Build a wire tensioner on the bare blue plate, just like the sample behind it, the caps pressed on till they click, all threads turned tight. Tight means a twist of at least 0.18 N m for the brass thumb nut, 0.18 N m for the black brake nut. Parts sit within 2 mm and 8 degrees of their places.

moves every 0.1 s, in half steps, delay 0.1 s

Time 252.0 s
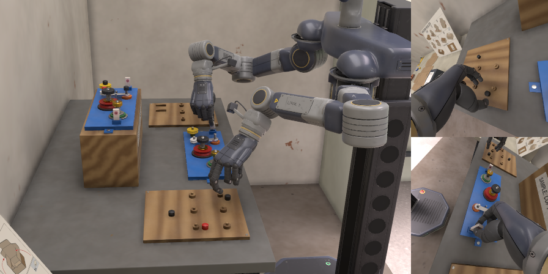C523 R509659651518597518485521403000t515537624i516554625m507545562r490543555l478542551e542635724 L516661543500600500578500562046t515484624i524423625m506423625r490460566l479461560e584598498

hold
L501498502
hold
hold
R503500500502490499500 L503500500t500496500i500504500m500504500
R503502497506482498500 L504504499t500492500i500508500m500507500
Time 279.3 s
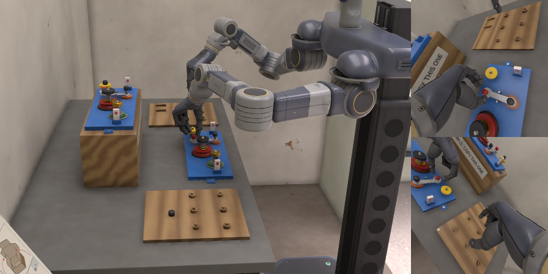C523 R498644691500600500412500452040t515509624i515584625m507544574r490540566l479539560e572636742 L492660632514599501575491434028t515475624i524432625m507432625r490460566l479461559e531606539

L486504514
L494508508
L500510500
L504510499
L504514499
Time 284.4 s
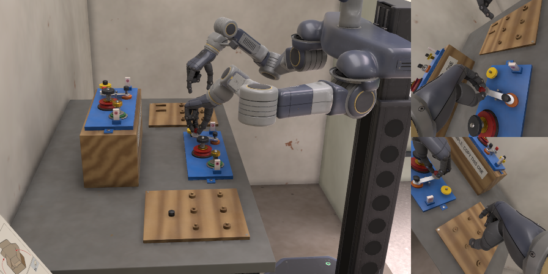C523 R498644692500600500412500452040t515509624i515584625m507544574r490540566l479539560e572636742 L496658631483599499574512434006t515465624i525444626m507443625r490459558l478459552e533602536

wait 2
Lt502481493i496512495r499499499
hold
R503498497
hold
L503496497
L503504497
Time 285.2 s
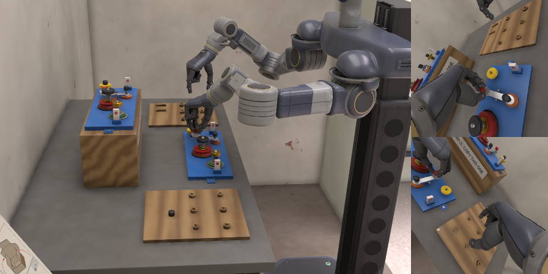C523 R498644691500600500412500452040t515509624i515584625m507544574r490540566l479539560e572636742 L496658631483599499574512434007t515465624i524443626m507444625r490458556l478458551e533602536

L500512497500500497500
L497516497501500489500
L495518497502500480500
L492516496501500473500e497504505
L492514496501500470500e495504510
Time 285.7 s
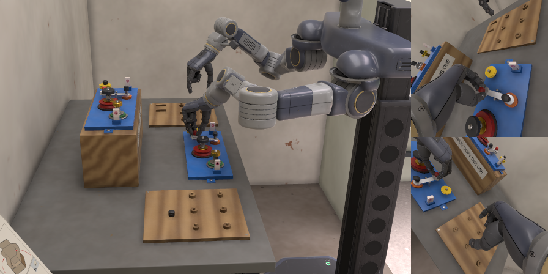C523 R498644691500600500412500452040t515509624i515584625m507544574r490540566l479539560e572636742 L495661631490600500575507434006t515465624i524444626m507444625r490458556l478458551e532604536

Re497498500 L492514496503500469500e493510511
L495510497502500475500
hold
hold
hold
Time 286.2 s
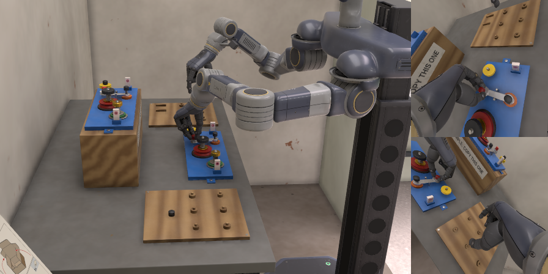C523 R498644691500600500412500452040t515509624i515584625m507544574r490540566l479539560e572636742 L494664631514599501575490434006t515465624i524444626m507444625r490458556l478458551e531606538

L501498502
L501498504
hold
hold
hold
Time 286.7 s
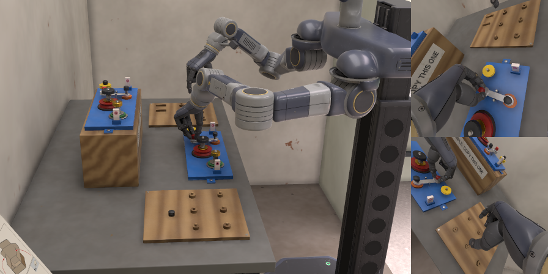C523 R498644691500600500412500452040t515509624i515584625m507544574r490540566l479539560e572636742 L494664632513599501575491434006t514465624i524444626m507444625r490458556l478458551e531606539

L502498499
L501498502
hold
hold
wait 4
Lm499507498r500499499
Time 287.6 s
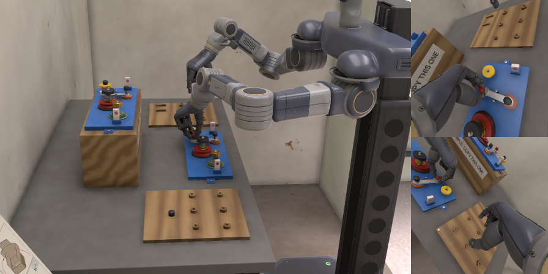C523 R498644691500600500412500452040t515509624i515584625m507544574r490540566l479539560e572636742 L494664632513599501575491434006t514465624i524444626m507444625r490458556l478458551e531606539

hold
hold
hold
Lm500507496
Lt501491497i499505498m500503498
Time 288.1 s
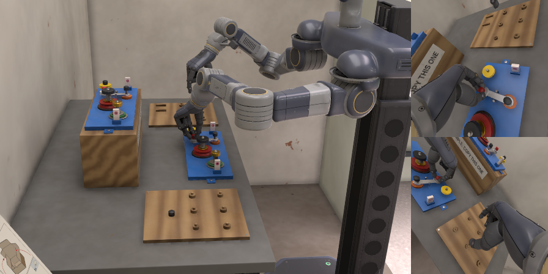C523 R498644691500600500412500452040t515509624i515584625m507544574r490540566l479539560e572636742 L494664632513599501575491434006t514465624i524444626m506444625r490457556l478458551e531606539

L502496499t500501500i500499500m500499500
Lt500502500i500498500m500498500
L502496499t500502500i500497500m500497500
L502486499t500503500i500497500m500496500
L502474496t501507500i500491500m500491501r500502502l500501502
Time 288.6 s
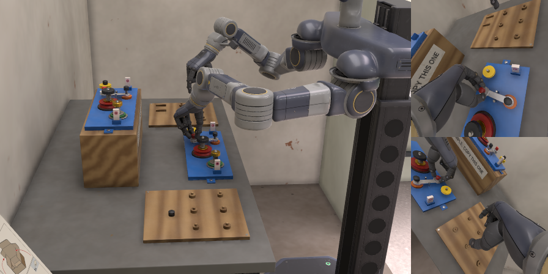C523 R498644691500600500412500452040t515509624i515584625m507544574r490540566l479539560e572636742 L494663632513599501575491434012t513468624i524441626m506441625r490457556l478458551e531606539

L501456486t501506500m500493500r500501504l501502503
L499442472t501503500i500495500r500503505l501502506e512474480
L496448443500498500500r500501506e525474458
L494466416500494503500l500500503e538486439
L491482400500490503500r500499503l500500502e545498433
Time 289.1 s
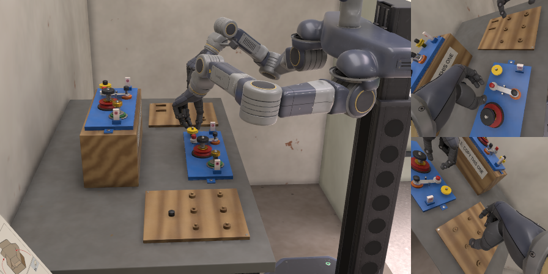C523 R498644692500600500412500452040t515509624i515584625m507544574r490540566l479539560e572636742 L492651623512599501576491435026t515474624i524433626m506433625r490460563l479461557e534600534

L490492396500488503500r500500502l500500502e551500433
L490500396498488504500r500500502e555508435
L490500396498490504500e556510442
L489498394498490504500e557510449
L489498394498490504500e558510454
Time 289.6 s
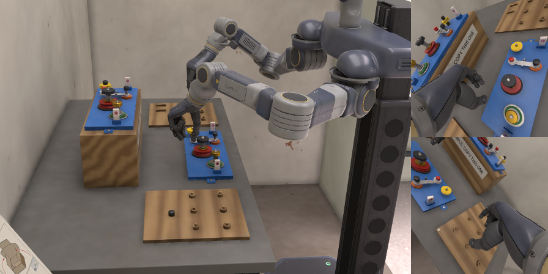C523 R498644691500600500412500452040t515509624i515584625m507544574r490540566l479539560e572636742 L489650597509600501582493443026t515474624i524433626m506433625r490460566l478460559e549601515

L490500393500492503500e556512461
L490500393500490503500
L489500394498490504500
L490498396498490504500e546510477
L490498396498490504500
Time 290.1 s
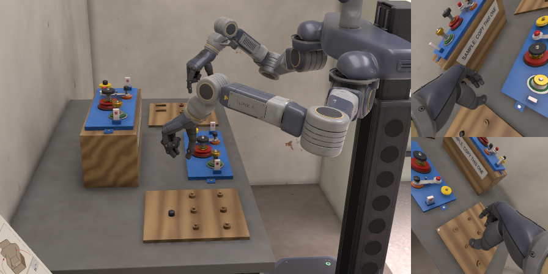C523 R498644691500600500412500452040t515509624i515584625m507544574r490540566l479539560e572636742 L485650565505600501588497452026t515474624i524433626m506433625r490460566l478460559e565605504

L489500394498490504500
L490500396498490504500e534512487
L491500400498488504500e531506490
L491504413498488504500e525508492
L493510427497492503500
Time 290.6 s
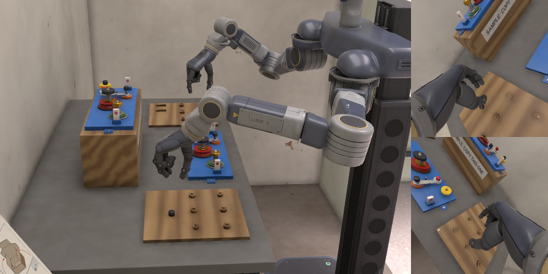C523 R498644691500600500412500452040t515509624i515584625m507544574r490540566l479539560e572636742 L482650536501600501592499461026t515474624i524433626m506433625r490460566l478460559e577608499

L494524440498496501500
L495536451
L499542472
L501538489
L502522499
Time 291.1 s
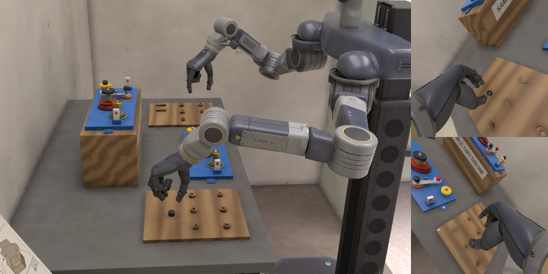C523 R498643691500600500412500452040t515509624i515584625m507544574r490540566l479539560e572636742 L480659523500600500593500464026t515474624i524433626m506433625r490460566l478460559e580615498

hold
hold
hold
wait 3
L503498503
hold
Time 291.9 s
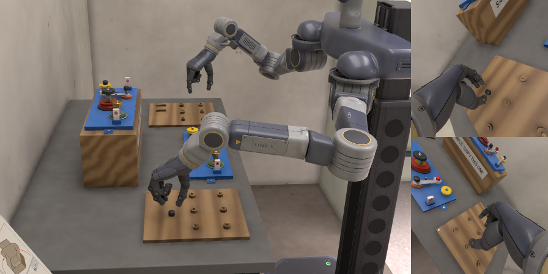C523 R498644691500600500412500452040t515509624i515584625m507544574r490540566l479539560e572636742 L480661523500600500593500464026t515474624i524433626m506433625r490460566l478460559e580617498

hold
hold
L500504500500496500500
L500510500500490500500e504494499
L501518502500488500500
L503524500500490500500
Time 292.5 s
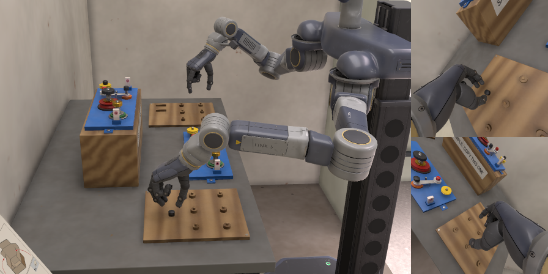C523 R498644691500600500412500452040t515509624i515584625m507544574r490540566l479539560e572636742 L480661524500600500594500466026t515474624i524433626m506433625r490460566l478460559e580616498

L503528500500494500500
L502526499
L503516500
hold
hold
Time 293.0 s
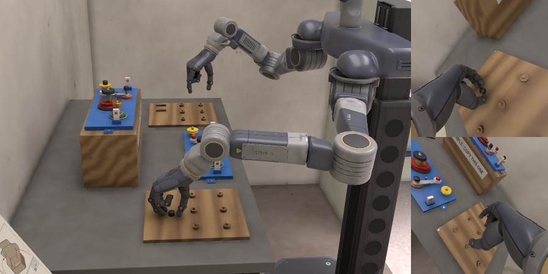C523 R498644691500600500412500452040t515509624i515584625m507544574r490540566l479539560e572636742 L480668524500600500596500472026t515474624i524433626m506433625r490460566l478460559e581619498

Lt500495500i500506500m500505500
hold
Lt500495500i500507499m500505500
Lt500496500i500507499m500505500
Lt500496500i500506500m500505500
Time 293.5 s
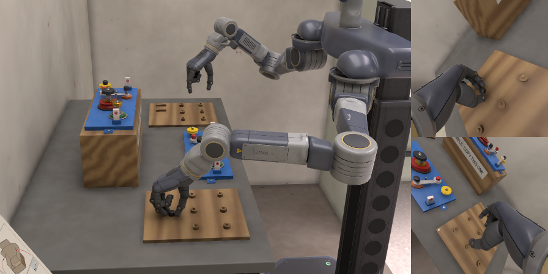C523 R498644691500600500412500452040t515509624i515584625m507544574r490540566l479539560e572636742 L480668524500600500596500472015t515469624i524439626m506438625r490460566l478460559e581619498

Lt500496500m500505500
Lt500501500i499499500m500505500
Lt501496499i499503499m500501499
Lt501491497i499505498m500502498r500500499l501500499
Lt501488497i499506498m500502498r500500497l501500497
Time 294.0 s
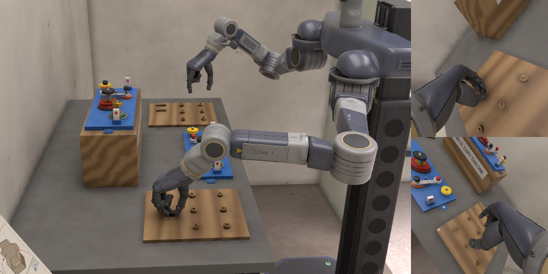C523 R498644691500600500412500452040t515509624i515584625m507544574r490540566l479539560e572636742 L480668524500600500596500472010t515468625i524443626m506443625r490460566l478460559e581619498

L500494500m500503498
L501482502r500500497l501500497
L502466506i499506498m500504498r500500497
L503450510t502491497m500504499l500500498e497468497
L504446533r500500497l500500498
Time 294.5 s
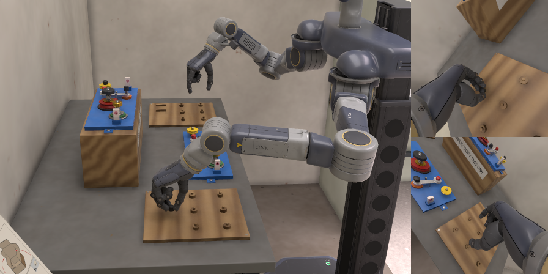C523 R498644691500600500412500452040t515509624i515584625m507544574r490540566l479539560e572636742 L480663524500600500596500472008t514466624i524443626m506443625r490460561l479460555e581617498

L508450564
L510464589500502500500r500499497l500499498
L512480600500506500500e474474506
L513492605500506500500t502489497i498507498m500505498l500499498e467478510
L513496605500506500500t502488497r500499499e456480516
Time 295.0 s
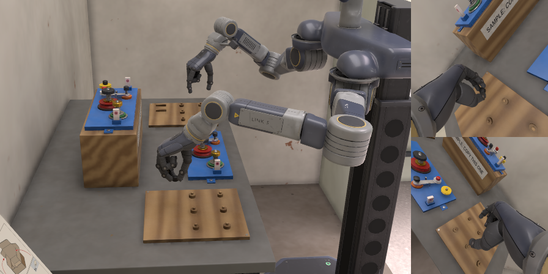C523 R498643691500600500412500452040t515509624i515584625m507544574r490540566l479539560e572636742 L482654545500600500595500469008t515466624i525444626m506443625r490459557l478459552e577608499

L511496603l500499499
L511496603501504502500t501489497m499504498r500499499
L513496605500506500500t501491497i498506498r499499499e444488527
L513496605r499499499e439480533
L513496605500504500500m500503498e436482542
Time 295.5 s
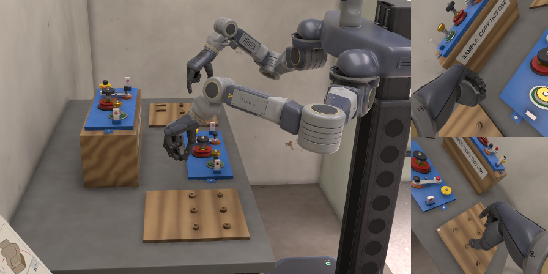C523 R498643691500600500412500452040t515509624i515584625m507544574r490540566l479539560e572636742 L485653574500600500594500465008t514466624i524443626m506443625r490458556l478458551e563604504

L511496603501504502500i499506498e437488546
L511494603501504502500e436488552
L513496602502504499500e434494561
L511496603500504500500e435496568
L511496603500506500500e440492572
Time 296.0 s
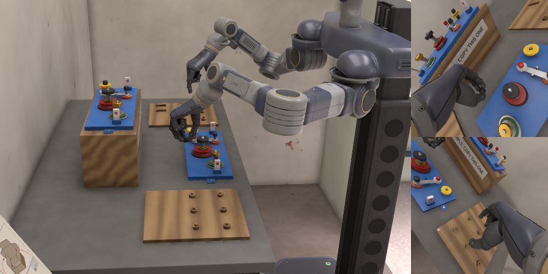C523 R498644691500600500412500452040t515509624i515584625m507544574r490540566l479539560e572636742 L488652603500600500592500462008t514466624i524444626m506443625r490457556l478458551e546600518

L513496602e445490578
L513496602501504502500e451492581
L513496599501506502500
L511496590500506500500
L509502579500504500500
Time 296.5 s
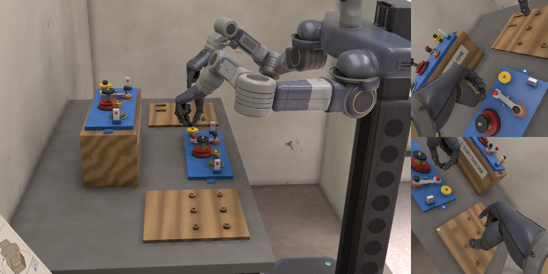C523 R498644691500600500412500452040t515509624i515584625m507544574r490540566l479539560e572636742 L491651632500600500590500457008t514466624i524444626m506443625r489457556l478458551e531598540

L509508569e479502565
L507516552
L506526529
L503526510
hold
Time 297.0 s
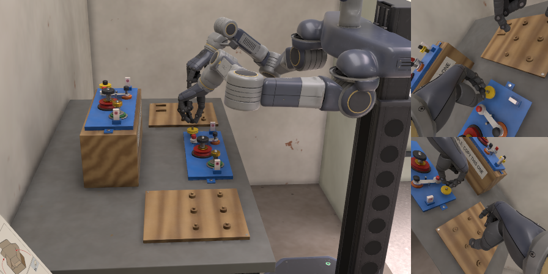C523 R498644692500600500412500452040t515509624i515584625m507544574r490540566l479539560e572636742 L492655646500600499590499456008t514466624i524444626m506443625r489457556l478458551e526600555

hold
hold
hold
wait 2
L502498496
hold
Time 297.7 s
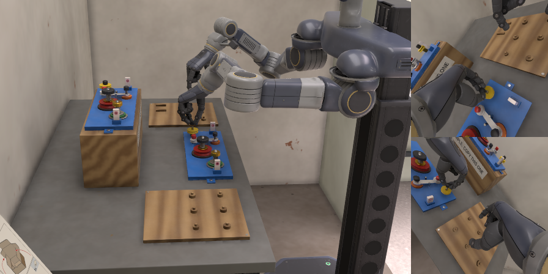C523 R498644691500600500412500452040t515509624i515584625m507544574r490540566l479539560e572636742 L492657646500600500590500456008t514466624i524444626m506443625r490457556l478458551e526601556

hold
hold
L504502502
L505506503501502502500
L504508502
L503506497500500500500
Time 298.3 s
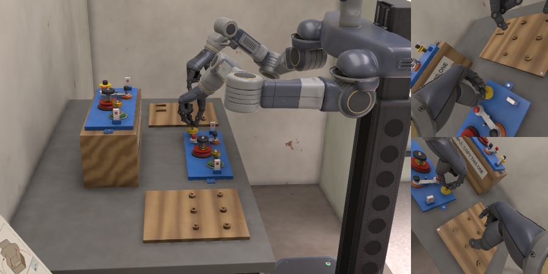C523 R498644691500600500412500452040t515509624i515584625m507544574r490540566l479539560e572636742 L493658647500600500589500455008t514466624i524444626m506443625r490457556l478458551e526602556

L503510497t502491498m500503500r500499500
L502514499
L502512499
L503508497
L503504497
